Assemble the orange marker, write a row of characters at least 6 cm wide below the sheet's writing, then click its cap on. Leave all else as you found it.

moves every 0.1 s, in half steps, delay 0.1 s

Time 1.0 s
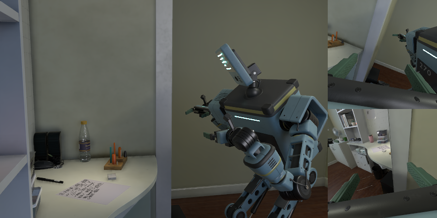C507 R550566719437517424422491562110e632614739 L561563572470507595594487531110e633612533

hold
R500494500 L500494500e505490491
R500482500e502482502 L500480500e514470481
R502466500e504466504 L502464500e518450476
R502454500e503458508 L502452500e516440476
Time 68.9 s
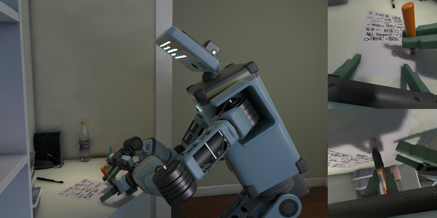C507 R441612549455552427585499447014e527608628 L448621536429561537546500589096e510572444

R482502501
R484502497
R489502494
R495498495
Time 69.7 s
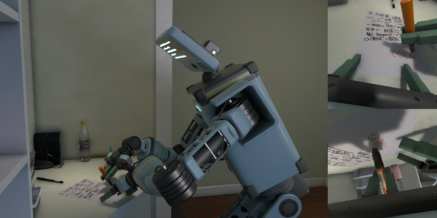C507 R440611550455552427585500447014e526607628 L448621536429561537546500589096e510572444

R510508502
R491506504
R480504508
R476504508
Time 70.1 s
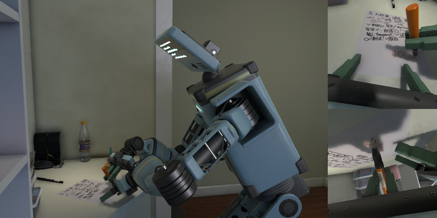C507 R442612551455552427585499447014e528608629 L448621536429561537546500589096e510572444

R480504508
R490504510
R499504514
R506504511
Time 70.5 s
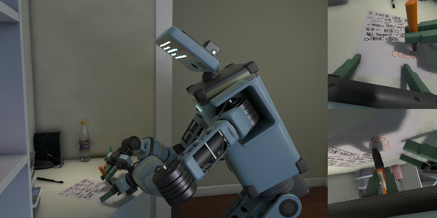C507 R439612553455552427585500447014e526607630 L448621536429561537546500589096e510572444

R511504506
R511504498
R508504491
R503504484
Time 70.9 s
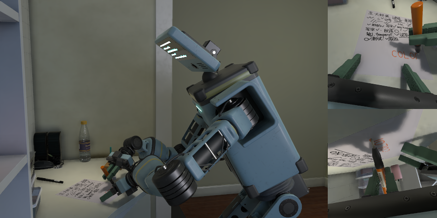C507 R440612554455552427585500447014e527608632 L448621536429561537546500589096e510572444

R499504484
R503502493
R510502502
R515504507
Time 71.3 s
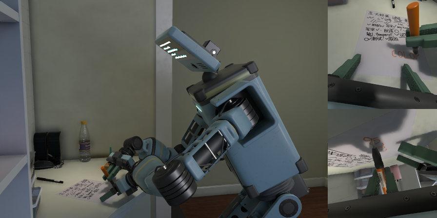C507 R441612552455552427585500447014e527608630 L448621536429561537546500589096e510572444

R515504507
R509502504
hold
hold
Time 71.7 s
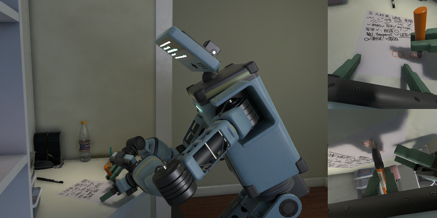C507 R444612553455552427585500447014e530609632 L448621536429561537546500589096e510572444

R500494500 L502508498
R500486502502498502500 L502502498
R499478506507490516500 L502492498
R500474510513480529500e489490526 L500482500498500498490
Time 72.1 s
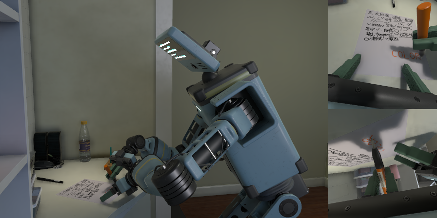C507 R444610553455552427586502448014e529609632 L448621536430562536546500589096e510572444

R499472516520472544500e486484540 L497474507498502498460
R500474524526466556500e484478554 L493474515499504496460
R500476531533464563500 L490474521497508493465
R499478536536466568500 L489474524495508493500
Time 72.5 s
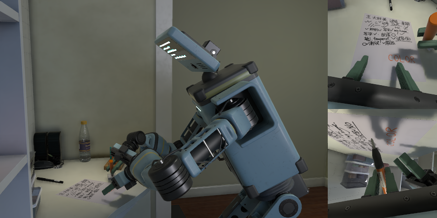C507 R444604558454548426587541472014e526605641 L447615538433564537548499588057e507568444

R496482542539468572500 L486476530493510493500
R496484544543470573500 L486480534492512490500
R495488546545474574500 L483480536492512488500
R495490546547478576500 L483480536492512488500
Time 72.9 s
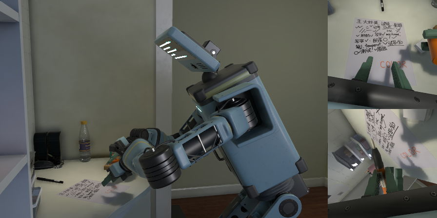C507 R443600567446545429554584511014e525598656 L444610545440570539555501584044e500562449

R495492546551482577500 L484482540492512490500
R496492544553484577500 L484482542492512490500
R496492542553488573500 L484482542492512488500
R495492540556492571500e530498522 L486482542492512488500
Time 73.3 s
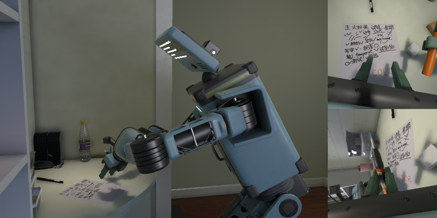C507 R442598577432536437498586551014e528591668 L440606554450577539562501578044e492556458

R495492536556496570500 L488482541494512489500
R496492534557500568500 L487484538494512491500
R496492532557502564500 L487484536496510491500
R495492528552504557500 L490486533495510493500
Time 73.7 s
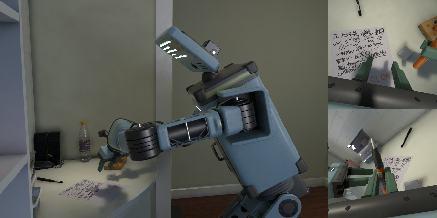C507 R441596585418523448460543581014e534592672 L438602563460583539569500572044e487550467

R496492522546506547500 L491488527495508493500
R497494516538506536500 L494492521497506495500
R498496510521504520500
R499500504507502507500
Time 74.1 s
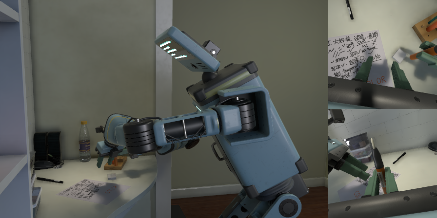C507 R440594589411512456456501590014e539594671 L436600568466585539573498568044e484547475

L498500500
hold
B500500499
B501496490
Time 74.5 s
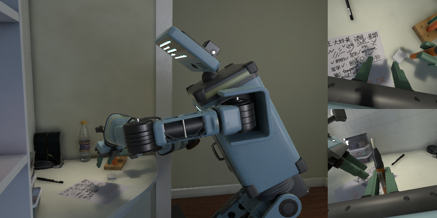C507 R440594589411511457456499590014e540595671 L436600568465585539573499568044e484547475

B503490473
B505484456
B506480444
B507479440
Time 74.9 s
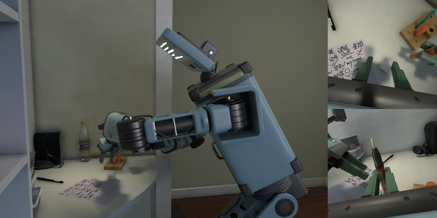C507 R443594608407511465465499594014e547595677 L436600587469585542579498561044e477547486

B506481444
B505484454
B503489470
hold
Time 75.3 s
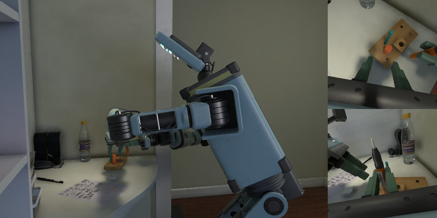C507 R450594637403511480480500598014e566595690 L440600618476585546588499548044e465547514

hold
R498500496 B500500500
R484502501500506500500 L500500500
R470506506500510502500
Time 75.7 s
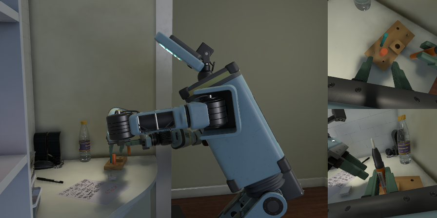C507 R450594639402511482482499598014e568595691 L441600619477585547588499547044e463547517

R456510504502514502500
R448510500502518502500
R458510499500514500500
R474512502500510500500 L500502502500500500492
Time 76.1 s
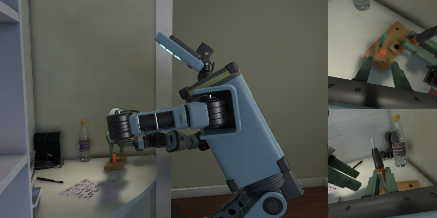C507 R441596640401510493493499600014e562600683 L441600620477585547588499547044e463547518

R488512503 L497510508
R496514502 L491518515498500500500
R500514500 L486528521
R500516500 L484534527496502498500
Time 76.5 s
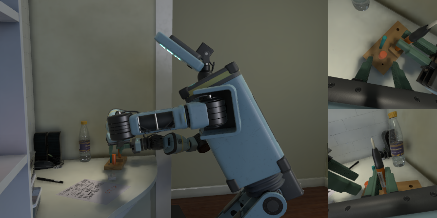C507 R438599640401510496496498600014e560602679 L440603622477586546589499547044e464548520

R500522500 L486536525
R500534502 L488532521
R498546500 L491528511
R498554500 L494520504
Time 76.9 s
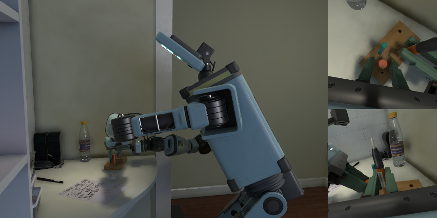C507 R439600640400507496496499600014e561604677 L437610627478587545589499546036e465552527

R498556500 L494512500
R496558502
hold
L494502502498500500464
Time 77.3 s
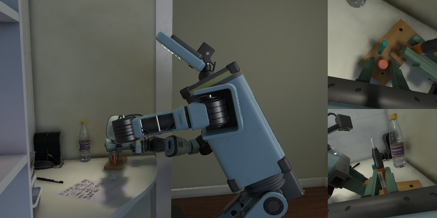C507 R439600640400505496495499600014e562605676 L437611627478586545589499546036e466553528

hold
R496558500
hold
hold
hold
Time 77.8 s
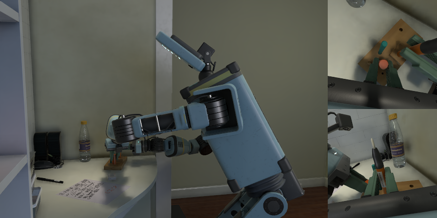C507 R439600640400505496495499600014e562605676 L437611627477587544589500546018e466553528

hold
hold
L492506503
L488506503
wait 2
R496542502
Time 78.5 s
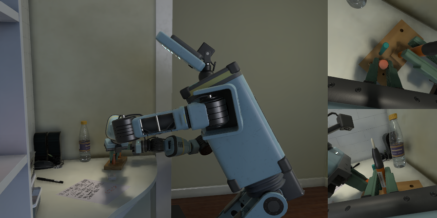C507 R439600640400505496496498600014e562605676 L436611627477587544589500546018e466553529

R496528502
R498514502
R500502502 L496506500500500500500
R502498504
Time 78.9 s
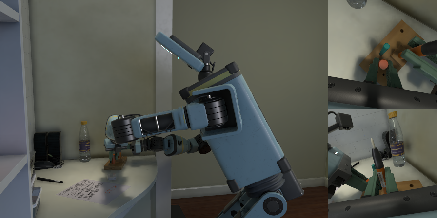C507 R438600640400508496496499600014e560603678 L436611627478587545589499546018e466553528

R504496506
hold
hold
hold
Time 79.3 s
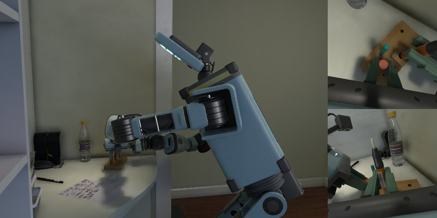C507 R439599641401510496496498600014e560602680 L436611627478587545589499546018e466553528

hold
hold
R498504500
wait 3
L498492500
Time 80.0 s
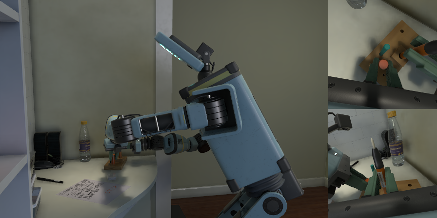C507 R439600641401510496496498600014e560602680 L436611627478587545589499546018e466553528

R498502500 L498474500
R498504498 L500454500
R500506498 L500446500
R500510500 L498450500
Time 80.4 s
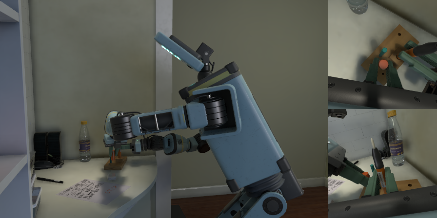C507 R438600641401510496496498600014e560602679 L436604627477587545589500546018e465550528

R500510500 L500460500
R500506500 L500478500
hold
hold
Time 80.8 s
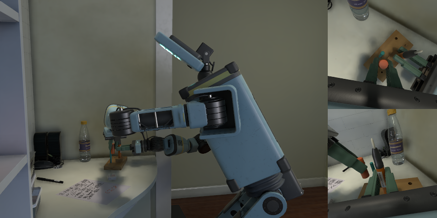C507 R438602641401510496496498600014e561603679 L436597627478587544589500546018e464546527

hold
L500500500
L502500500
L506498498
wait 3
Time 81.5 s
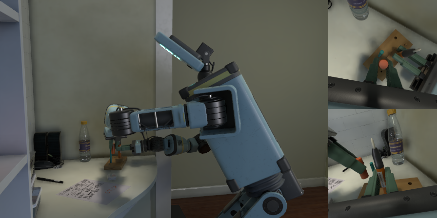C507 R438602641401510496496498600014e561603679 L436597627478587544589500546018e464546527

R500508500 L502486504
R500518500 L502466506
R500524500 L505444510e497464508
R502524500 L507432515e499458512
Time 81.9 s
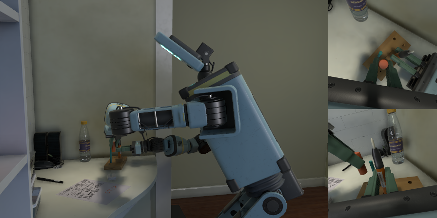C507 R438604641401510496496498600014e561604678 L437593628478587545589499546018e464544527

R502518500 L512432527e502460528
R500510500 L517444539498500498500
R500506500 L522470542
L519494539
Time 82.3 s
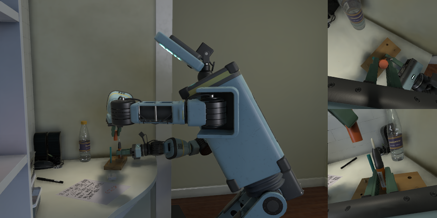C507 R439608641401510496496498600014e563605676 L439579633478587544589499546018e464535533

L512512525
L507518513500500500500
L502520504
L500520502
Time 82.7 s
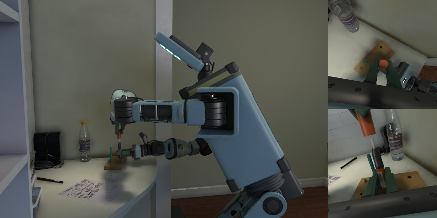C507 R439608641401510496496498600014e563605676 L442580639478587543589499546018e466536539

L500512500
hold
hold
L500504500
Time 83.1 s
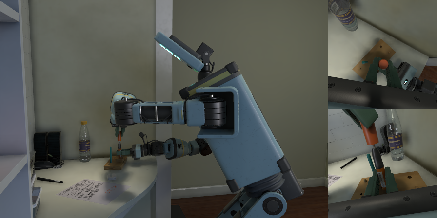C507 R439608641401510496496498600014e563605676 L443583640478587543589499546018e466537539

L500512500502500500500
L500522500
L500528498
L500532498
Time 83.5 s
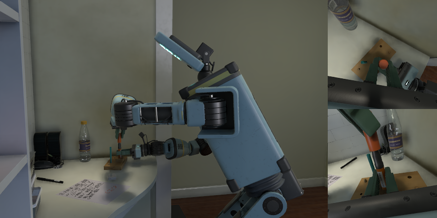C507 R439608641401510496496498600014e563605676 L443586640479587544589499546018e466539539

L500532500
L500532500
L500542498498500500500
L500552498
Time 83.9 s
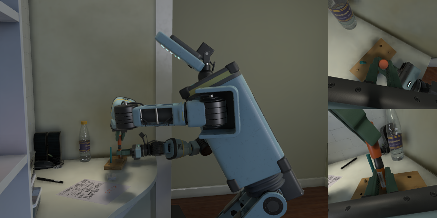C507 R439608641401509496496499600014e563605675 L443591639478587545589499545018e466541538

L498536500
L498544500
R498500500 L498552500
L498554500
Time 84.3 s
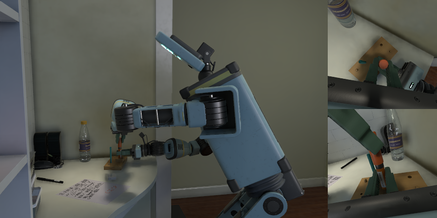C507 R439608641401509496496499600014e563605675 L443592639478586546589499545018e466543538

L498550500
L498536502
L498520502e502500506
L498508502e500492506
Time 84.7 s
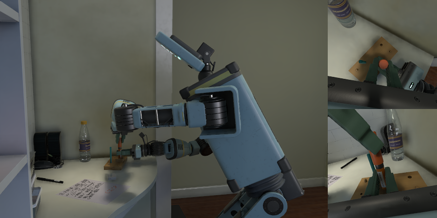C507 R439608641401509496496498600014e563606675 L443592639478586546589499545018e466543538

L498496502
L498494502
hold
L500496500
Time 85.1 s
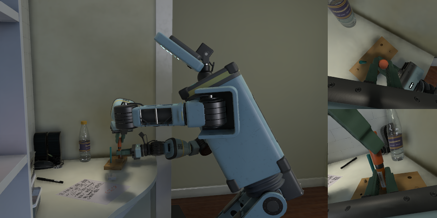C507 R438608641401510496496498600014e562605676 L443591640478587544589499546018e466542539

hold
L500498500500500500522
L500500500
R500504500500500500524 L502500498
L503490494
R502502500 L505478490
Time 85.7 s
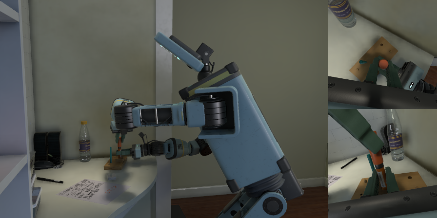C507 R439608641401510496496498600024e562605676 L443591639478587544589499545018e466541539

R514498501 L507470485
R528496502 L510466481
R540492503 L512452475
R546486504 L515440469
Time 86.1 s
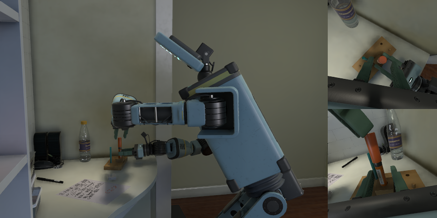C507 R443607641401510496496498600038e565605677 L445584636478587544589499546040e465538535

R550478504e541494517 L517434468
R552468504 L515438469
R548464504 L510454475
R540466503 L507472485
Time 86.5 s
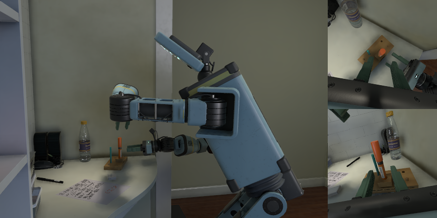C507 R454601642401510496496498600038e574604681 L448570629478587544589499546040e463531528

R528474502 L503486494
R518482503 L502496498
R508492501
R502498500
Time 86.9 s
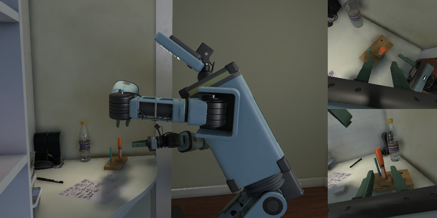C507 R460596642401510496496498600038e578601685 L449567627478587544589499546040e463529526

hold
hold
hold
hold
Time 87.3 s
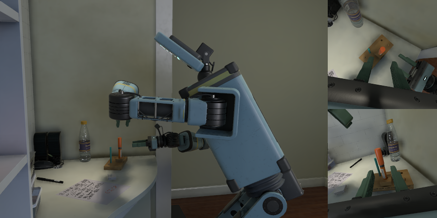C507 R460596642401509496496498600038e578601685 L449567627478587544589499546040e463529526

hold
hold
hold
hold
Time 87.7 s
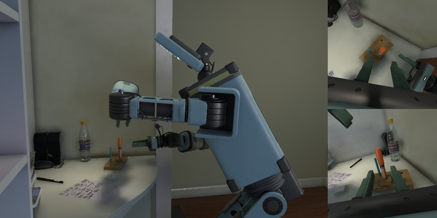C507 R460596642401509496496498600038e578601685 L449567627478587544589499546040e463529526

done
